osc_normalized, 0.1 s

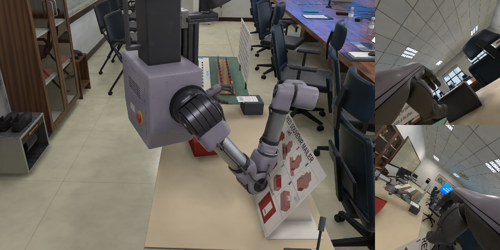R 470 -79 1131, 28 50 -82, 41 71 57, 50, tips 15 14 125, 23 79 125, 5 80 126, -14 79 122, -35 80 109. L 614 544 865, 85 -22 -48, -47 12 -88, 44, tips 15 -17 124, 23 -76 126, 5 -76 125, -13 -76 122, -34 -77 110. Base. Camera -365 -1012 1664, 37 80 -47, 91 -41 1

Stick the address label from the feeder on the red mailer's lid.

[0.000, 0.000, 0.000, 0.000, 0.000, 0.000, -0.05, 0.000, 0.000, 0.000, 0.000, 0.000, 0.000, 0.000, 0.000, 0.000, 0.000, 0.000, 0.000, 0.000, 0.000, 0.000, 0.031, -0.009, -0.006, 0.000, 0.000, 0.000, 0.08, 0.000, 0.000, 0.000, 0.000, 0.000, 0.000, 0.000, 0.000, 0.000, -0.001, 0.007, 0.000, 0.000, 0.000, 0.000, 0.002, 0.000, 0.000]
